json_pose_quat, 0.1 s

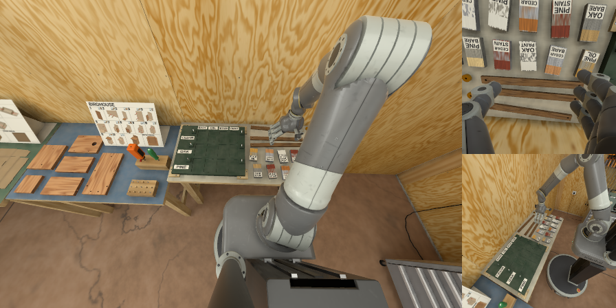R 521 -134 174, 0 0 -100, -3 100 0, 123, tips 0 -76 176, 30 70 178, 0 70 178, -30 70 178. Base. Camera 7 157 879, 50 1 -87, 1 -100 0
{"arm": {"position": [0.521, -0.134, 0.174], "rotation": [0.002, 0.017, -1.000, -0.001], "gripper": 0.123, "thumb": [0.000, -0.076, 0.176], "index": [0.030, 0.070, 0.178], "middle": [0.000, 0.070, 0.178], "ring": [-0.030, 0.070, 0.178]}, "base": [0.000, 0.000, 0.000]}

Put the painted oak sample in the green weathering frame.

{"arm": {"position": [0.504, -0.156, 0.136], "rotation": [0.002, 0.024, -1.000, 0.000], "gripper": 0.106, "thumb": [0.000, -0.069, 0.176], "index": [0.030, 0.057, 0.178], "middle": [0.000, 0.057, 0.178], "ring": [-0.030, 0.057, 0.178]}}
